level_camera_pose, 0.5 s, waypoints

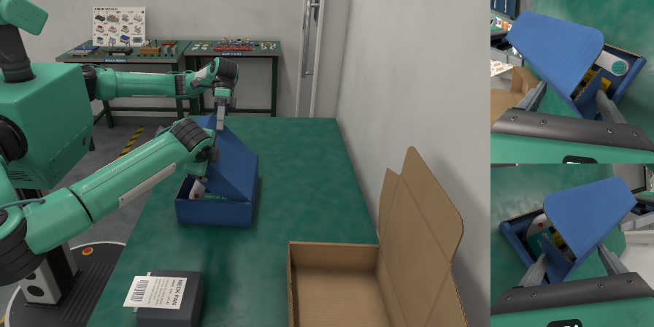R -106 498 811, 7 70 71, 25 -70 67, 89. L -86 498 987, -7 71 -70, -11 69 71, 88. Base. Camera 687, -1 53 85, 100 1 0
R474624453507570571525430567089 L479625497493571430489569571088 B500500500

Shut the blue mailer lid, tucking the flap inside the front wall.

R472639449507570571508429570070 L478639501493571430506571571071
